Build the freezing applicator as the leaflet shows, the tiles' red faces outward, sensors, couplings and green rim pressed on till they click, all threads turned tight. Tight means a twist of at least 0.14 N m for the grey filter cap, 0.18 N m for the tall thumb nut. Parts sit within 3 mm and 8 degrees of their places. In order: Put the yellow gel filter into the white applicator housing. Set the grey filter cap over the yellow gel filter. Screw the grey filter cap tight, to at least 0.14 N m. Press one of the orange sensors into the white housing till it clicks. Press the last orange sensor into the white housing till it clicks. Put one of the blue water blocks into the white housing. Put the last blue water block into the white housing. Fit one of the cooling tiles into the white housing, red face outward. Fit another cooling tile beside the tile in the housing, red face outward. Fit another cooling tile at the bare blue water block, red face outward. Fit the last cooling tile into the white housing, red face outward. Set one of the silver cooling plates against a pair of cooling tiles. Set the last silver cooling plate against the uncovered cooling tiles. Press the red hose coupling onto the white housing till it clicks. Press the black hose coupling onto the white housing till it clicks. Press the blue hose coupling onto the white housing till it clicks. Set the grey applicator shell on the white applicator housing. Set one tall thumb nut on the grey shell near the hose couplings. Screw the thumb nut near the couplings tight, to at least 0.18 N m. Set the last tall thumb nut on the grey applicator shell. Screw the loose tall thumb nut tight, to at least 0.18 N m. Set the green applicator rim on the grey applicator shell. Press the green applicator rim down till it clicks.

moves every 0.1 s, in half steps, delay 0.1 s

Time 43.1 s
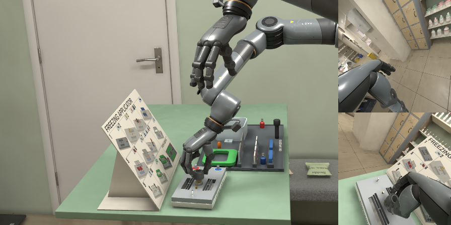C516 R511666636499600500403499476025t516525623i525566624m506567624r487542557e580574705 L520570545500600500571500570096t517513622i529394623m506393625r482393621e612547518

hold
R502506499502500499500
R502512499
R502516499502500499500
R500516500
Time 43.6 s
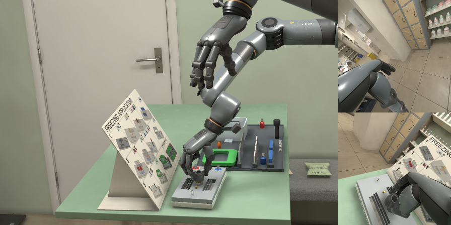C516 R511667636499600501403499476025t517525624i525566625m506567625r486543556e580575704 L520570545500600500571500570096t517513622i529394623m506393625r482393621e612547518

R500510500
hold
hold
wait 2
R500504500500506500500
R500504500502540499500
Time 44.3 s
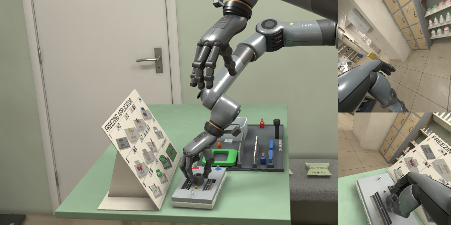C516 R511669636499600501403500476024t517526624i525566625m506567625r486543556e580576703 L520570545500600500571500570096t517513622i529394623m506393625r482393621e612547518

R500504500502578499500
R498504501500602500500
R498504501500612500500
R498502501502616499500
R498502501502608499500
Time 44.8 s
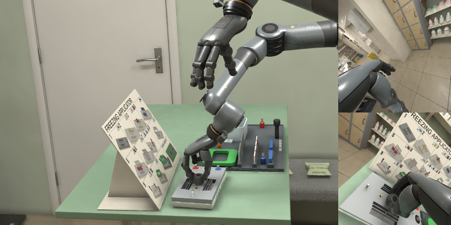C516 R511669636500600501410500544024t517526624i525566625m506567625r486543556e577578689 L521570545500600500571500570096t517513622i529394623m506393625r482393621e612547518

R500498500503568501500
R502494499501526502500
R502492499
hold
R500494500
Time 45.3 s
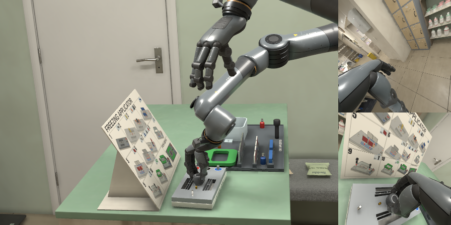C516 R510669636500600501444499583024t517526624i525566625m506567625r486543556e578584676 L520570545500600500571500570096t517513622i529394623m506393625r482393621e612547518

hold
Rt502515496i499492497m500492497
R502498499t501505499i500497499m500497499
R502502499t500499500i500501500m500501500
R502502499499494503500t500499500i500501500m500501500
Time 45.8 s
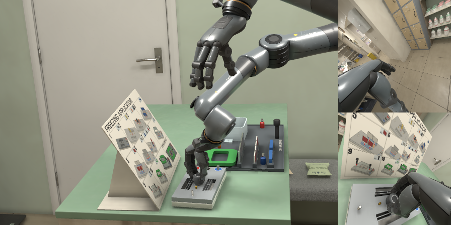C516 R510669636500600501444499583025t517525624i525566625m506568625r486543556e578584676 L520570545500600500571500570096t517513622i529394623m506393625r482393621e612547518

R504502498498482501500t500498500i500502500m500502500
R502500499500450500500t500498500i500502500m500502500
R503498501500416500500t500495500i501506500m500505500r500499502
R503498503500400500500t500491499i501511499m500510499r500499505
R503498503499394498500t500493500i501509500m500507500r500499505
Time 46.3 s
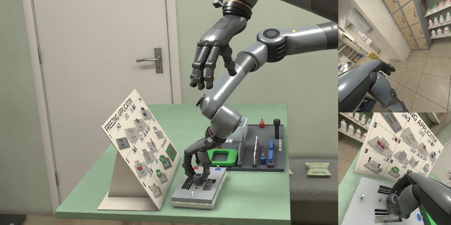C516 R511669636499600501419499558033t517522624i526571625m506572625r486543557e577579685 L520570545500600500571500570096t517513622i529394623m506393625r482393621e612547518

R503500503499394498500i500504500m500504500r500499505
R502500504499402503500r500499505e512484562
R495498504498440516500r500499504
R489494500494478526500r500499503
R488496496493496520500
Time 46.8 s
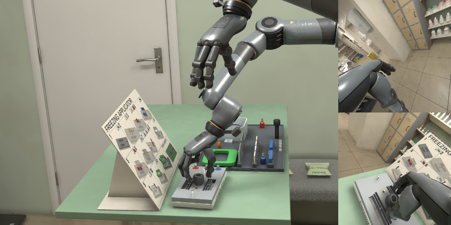C516 R511668636495600500403495478048t516515624i526579625m506579625r487541565e580573703 L520570546500600500571500570096t517513622i529394623m506393625r482393621e612546518

R488498496
R491500499
hold
Rt501504500
hold
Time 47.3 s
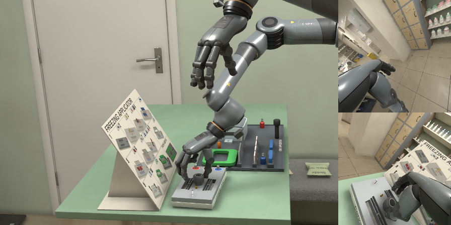C516 R508668636486599497404486476050t516512624i526579625m506579625r487540566e580574704 L521570545500600500571500570096t517513622i529394623m506393625r482393621e612546518

R497500499t501505500
R495500493
R494502490t501506500
R494502485t501507499
R493500483t502509499
R491500484t502510499
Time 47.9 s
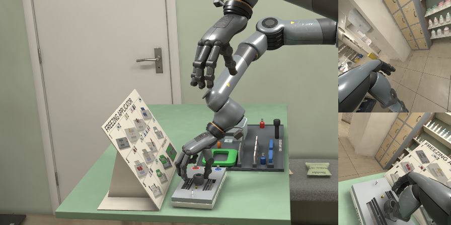C516 R508668634486599497404486476052t516511624i526579625m506579625r487540566e580574702 L521570545500600500571500570096t517513622i529394623m506393625r482393621e612546518

R488500486
R487500488t500510499
R484500493t500510499
R484500498t499509499
R483500501
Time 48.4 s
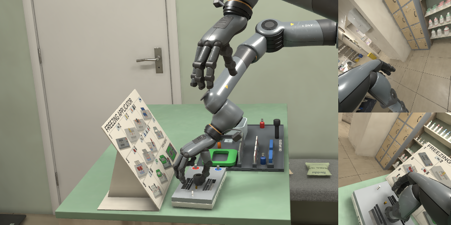C516 R506668630486599497404486476046t519516623i526579625m506579625r487540566e579576699 L521570545500600500571500570096t517513622i529394623m506393625r482393621e612546518

R482500503t497504500
R483500505t497501500
R485502506t496498501
R487502510t497496501
R486502514t497495501
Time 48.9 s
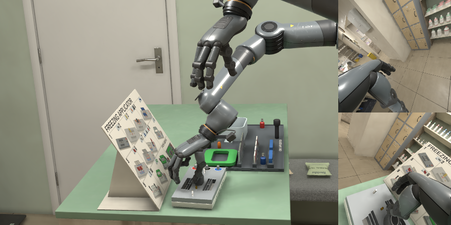C516 R502668630486599497404486476040t518522623i526579625m506579625r487540566e578577697 L520570545500600500571500570096t517513622i529394623m506393625r482393621e612546518

R489504515t496494500
R492504516t497494500
R495504519t496493500
R498506520t496492500
R502506521t496491500
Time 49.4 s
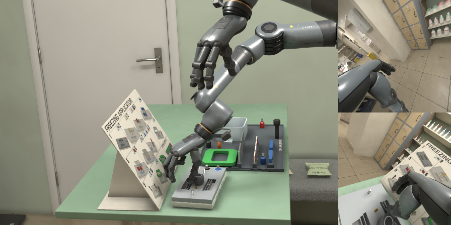C516 R499667632486599496404486476042t517520624i526579625m506579625r487540566e578577697 L520570545500600500571500570096t517513622i529394623m506393625r482393621e612546518

R505506522t497490500
R508506520t498489500
R511506517t499489500
R514504514t500489500
R516504508t501490500
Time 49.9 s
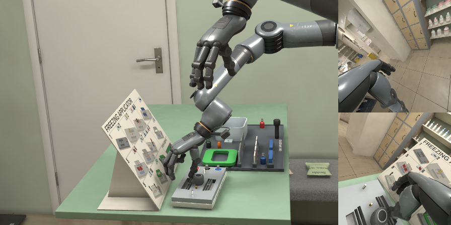C516 R499668637486599497404486476045t514517623i526579625m506579625r487540566e579577701 L520570545500600500571500570096t517513622i529394623m506393625r482393621e612546518

R517502504t503492500 L503500497
R518502501 L503500497
R517500499t504498501
R516500498t504501501
R516500496t504503501
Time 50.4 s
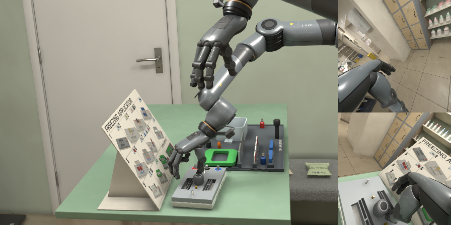C516 R503668639486599497404486476054t514508623i526579625m506579625r487540566e580575704 L520570545500600500571500570096t517513622i529394623m506393625r482393621e612546518

R517500493t504503500
R515500489t504504500
R512500487t504504500
R509500485t504505500
R508500484e495496489
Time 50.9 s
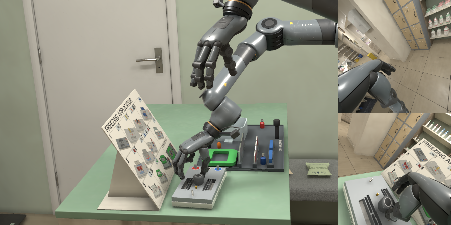C516 R506668638486599497404486476052t516510624i526579625m506579625r487540566e580575705 L521570545500600500571500570096t517513622i529394623m506393625r482393621e613546518

R504500483t504506500
R501498487t504507500
Rt504509499
hold
R497500499t503510499 L496500502
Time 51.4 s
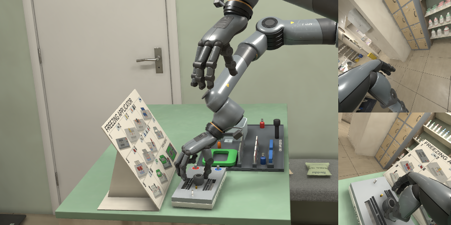C516 R508668636486599497404486476052t517510624i526579625m506579625r487540566e580574703 L521570545500600500571500570096t517513622i529394623m506393625r482393621e613546518

Rt502511499
R495498498t502511499
R494498492t501512499
R495498487
R495498483t501513500
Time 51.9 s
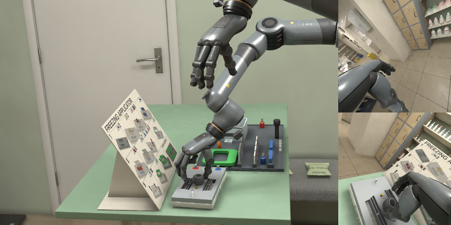C516 R508669636487599497404486476051t518512623i526579625m506579625r487540566e580574703 L521570545500600500571500570096t517513622i529394623m506393625r482393621e612546518

R491498484
R489498485t501514499
R487498488
R484498492
R483498496t498509499
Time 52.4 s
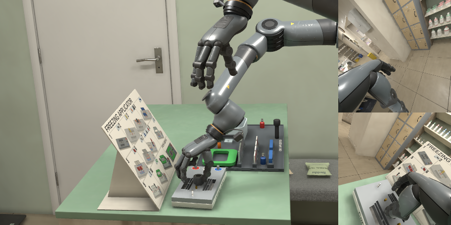C516 R508669631487599497404486476045t520517624i526579625m506579625r487540566e579575700 L521570545500600500571500570096t517513622i529394623m506393625r482393621e612546518

R484500498t497505499
R483500501t497502500 L501500502
R484500502t497499500
R483500505t496496500
R483502507t496494500
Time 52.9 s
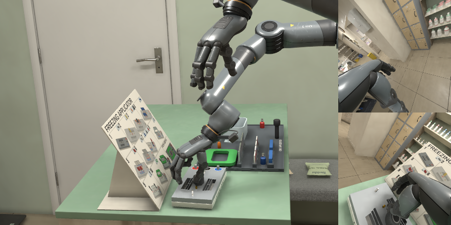C516 R503668630486599497404486476038t519525623i526579625m506579625r487540566e578576697 L520570545500600500571500570096t517513622i529394623m506393625r482393621e612546518

R487502510t497493500
R488502513t497493500
R489504515t497493501
R490504519t496493501
R494504522t496492501
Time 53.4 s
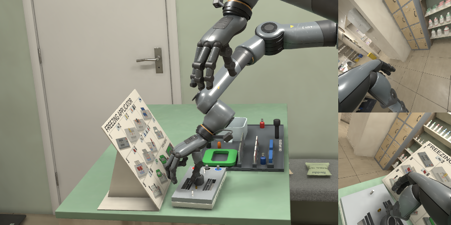C516 R500668631486599497404486476043t518520623i526579625m506579625r487540566e578577696 L520570545500600500571500570096t517513622i529394623m506393625r482393621e612546518

R498504522t496492500
R502506521t496491500
R506506519t496490500
R510506520t497489500
R513504516t498488500
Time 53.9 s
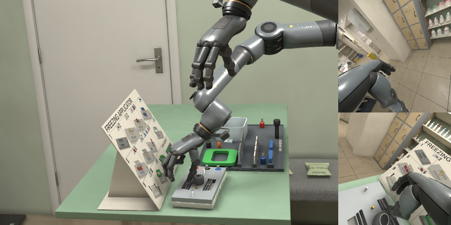C516 R498668635486599497404486477043t515519623i526579625m506579625r487540566e579577699 L520570545500600500571500570096t517513622i529394623m506393625r482393621e612546518

R513504512t500488500
R516502507t502490500 L504498498
R517502504t503493500
R516500502t504497500
R515500500t504500500
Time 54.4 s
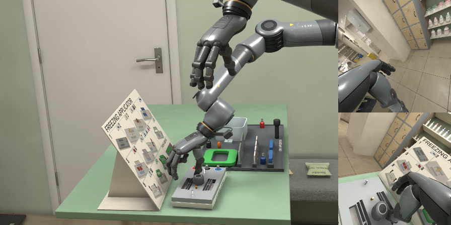C516 R501669639486599497404486476054t513508623i526579625m506579625r487540566e580576703 L520570545500600500571500570096t517513622i529394623m506393625r482393621e612546518

R516500498t504502500
R516500496t504503500
R514498492t504503500
R513498490t504504500
R512498487
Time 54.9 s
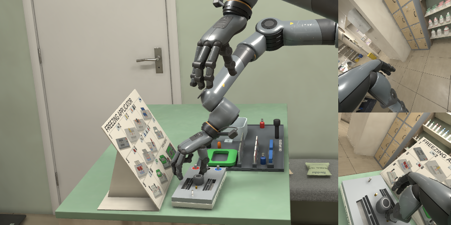C516 R505669639486599497404486476052t515510623i526579625m506579625r487540566e580575704 L520570545500600500571500570096t517513622i529394623m506393625r482393621e613546518

R509498485t504505501
R507498484t504506501
R504500483
Rt504508500
Rt504509500
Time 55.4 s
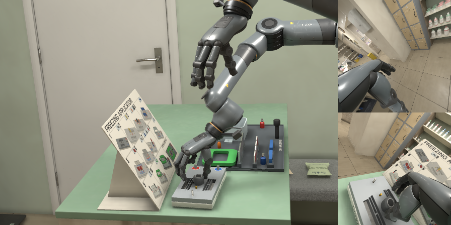C516 R507669636486599497404486476052t516510624i526579625m506579625r487540566e580575704 L521570545500600500571500570096t517513622i529394623m506393625r482393621e613546518

R497500499t504510499 L496502502
Rt503511499 L496502502
Rt503511499
Rt502511499
R494498496t501512499
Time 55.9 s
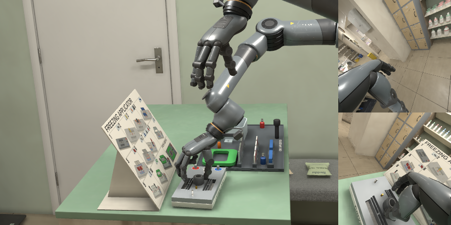C516 R508669636486599497404486476051t519512624i526579625m506579625r487540566e580575703 L521570545500600500571500570096t517513622i529394623m506393625r482393621e612546518

R494498492
R495498487t501513499
R494498485
R491498484t501513499
R488498486t501513499
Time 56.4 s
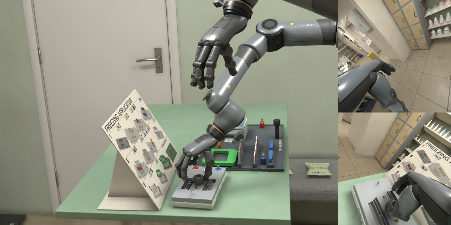C516 R508669633487599497404486476049t518513624i526579625m506579625r487540566e580575702 L521570545500600500571500570096t517513622i529394623m506393625r482393621e612546518

R485498489
R484498493t499511498
R483500496
R482500499t497504499
R483500501t496500500
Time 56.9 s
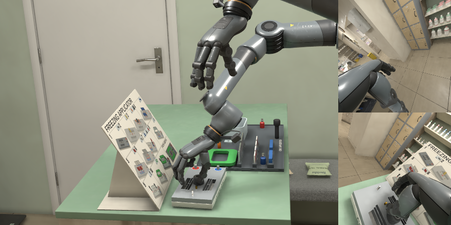C516 R505669630486599497404486476037t520525622i526579625m506579625r487540566e579576699 L520570545500600500571500570096t517513622i529394623m506393625r482393621e612546518

R484500502t496496501
R484500504t496495501
R484502509t496494501
R485502511t496494500
R486502514t496493500
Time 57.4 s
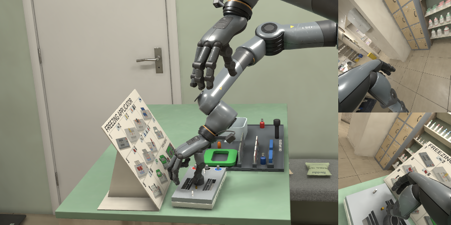C516 R501668630486599497404486476041t518521623i526579625m506579625r487540566e578578697 L520570545500600500571500570096t517513622i529394623m506393625r482393621e612546518

R488502518t496493500
R491502521t496492500
R494504522t496492500
R498504522t496491500
R503504523t496490500
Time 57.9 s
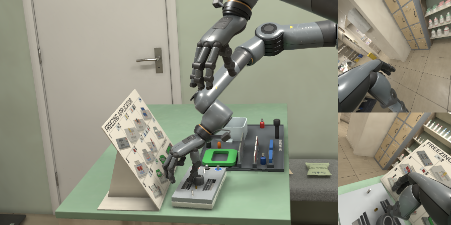C516 R498668633486599497404486476042t517520623i526579625m506579625r487540566e578578697 L520570545500600500571500570096t517513622i529394623m506393625r482393621e612546518

R506506521t497489500
R509506518t498488500
R512504514t499488500
R515504511t500488501 L504498498
R516502507t502489501
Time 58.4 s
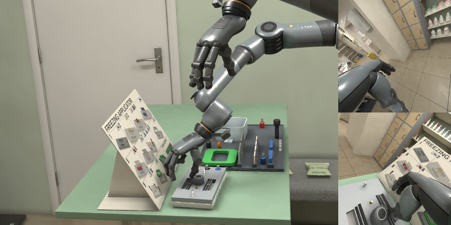C516 R499669638486599497404486476048t513514623i526579625m506579625r487540566e579577701 L520570546500600500571500570096t517513622i529394623m506393625r482393621e612546518

R517502504
R516500502t504497500
R515500500t504501500
R514500498t504503500
R516500496t504504500
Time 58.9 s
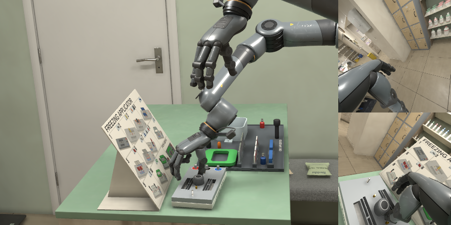C516 R503669639486599497404486476055t515507624i526579625m506579625r487540566e580576704 L520570545500600500571500570096t517513622i529394623m506393625r482393621e612546518

R512498493t504506500
R511498491t503506500
R510498487t503506500
R507498486t503507500
R506498482t503507500
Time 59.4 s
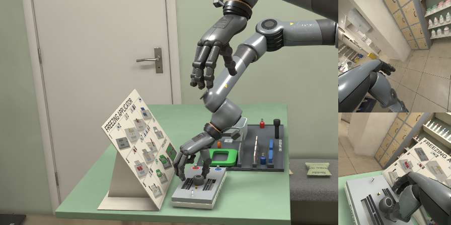C516 R507669638486599497404486476052t516510624i526579625m506579625r487540566e580576705 L521570545500600500571500570096t517513622i529394623m506393625r482393621e612546518

R502498484t504508500
R500498489t504509500
Rt504510500
Rt503511500
R496498500t503512499 L498502501
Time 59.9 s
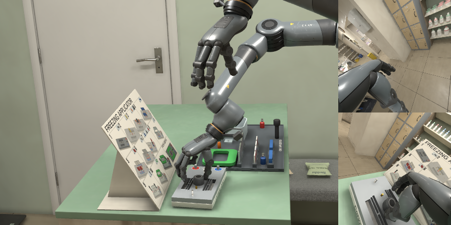C516 R508669636486599497404486476052t517511624i526579625m506579625r487540566e580576704 L521570545500600500571500570096t517513622i529394623m506393625r482393621e612546518

Rt502508500i500499500m500499500
R499500498503490497500t500503500i500498500m500497500
R506502500504474490500t500507499i500497499m500497499
R512504502505462485500t500513498i500494499m500494498r500500498 L497500499
R510502504507460484500t501519497i499492499m500492498r500500497
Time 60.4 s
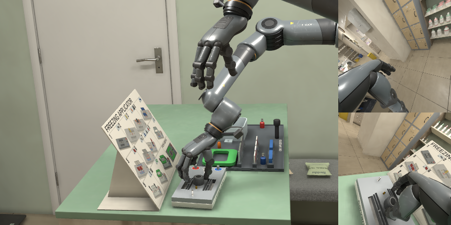C516 R509670636492600498407492464044t518515623i526576624m506576624r487540566e580575704 L521570545500600500571500570096t517513622i529394623m506393625r482393621e612546518

R509500505505462487500i499493499m500493498r500500497
R503498503501476493500t500516497i499491499m500491499r500500497
Rt498495501i500503501m500504502r500500503
Rt498492502i500505501
Ri501506501m500506502
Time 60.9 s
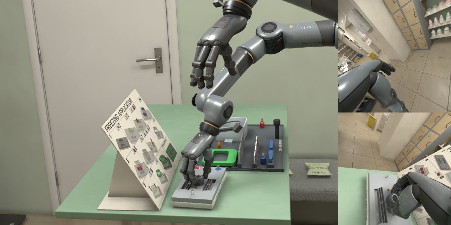C516 R511670636500600500417500444030t518524623i526570624m506570624r487540564e581579707 L520570545500600500571500570096t517513622i529394623m506393625r482393621e612546518

Rt499502500i500497500m500497500
Rt500507500m500494500
Rt500508500i499494500
Ri500495500m500494500
Rt500500499i500500499m500494500
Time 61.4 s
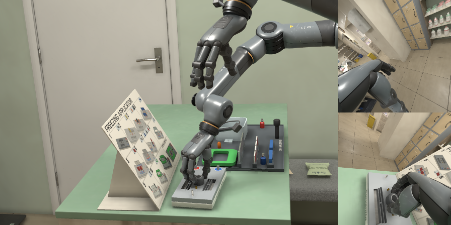C516 R511670636500600500417500444027t517525624i525569625m506568625r487540566e581579708 L520570545500600500571500570096t517513622i529394623m506393625r482393621e612546518

Rt501511497i500495499m500495498
Rt503529490i499486496m500488494r500500497
Rt504534487i499484495m500486493
Rr500500497
Rt504532488i499484495m500485493r500500497
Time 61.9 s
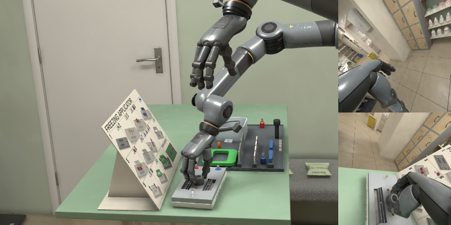C516 R511670636500600500417500444023t516527623i525567624m506566624r487540564e581579708 L520570545500600500571500570096t517513622i529394623m506393625r482393621e612546518

Rr500500497
Rr500500497
hold
R500500500500506500500m500485494r500501497
R502500499500524500500
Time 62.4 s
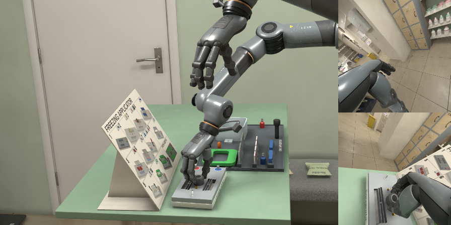C516 R511670636500600500417500445023t516527623i525567624m506566624r487540560e581579708 L520570545500600500571500570096t517513622i529394623m506393625r482393621e612546518

R502502499500542500500e487462464
R500502500502552499500t505534487i499483495m500484493r500501499e492478469
R500502500502560499500t506536485i499482494m500483492r500501499e492504475
R499502498500580500500t506540482i498480493m500481491r500501499
R497502499500598500500t507543479i498478492m500479490r500501499
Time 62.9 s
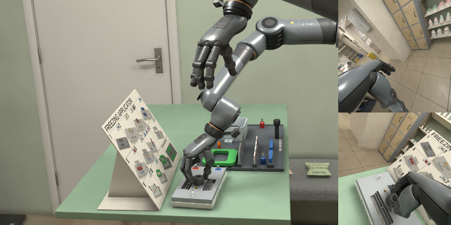C516 R511670636500600500401500486023t516527623i525567624m506566624r487542557e579574701 L521570545500600500571500570096t517513622i529394623m506393625r482393621e612546518

R497502499502608499500
R497500499503608501500
R496500500503608501500
R496500500502602499500
R496500502500584500500
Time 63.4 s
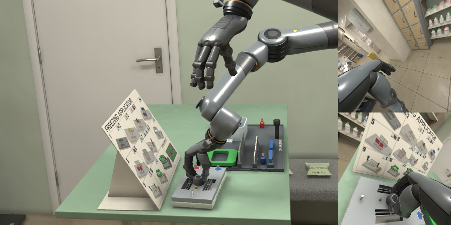C516 R511670636499600500434499575023t515527623i525566624m506566624r486543556e577580681 L521570545500600500571500570096t517513622i529394623m506393625r482393621e612546518

R498500501500566500500
R497500499500556500500
R498500501500548500500t510543479
R498500501500530500500
hold
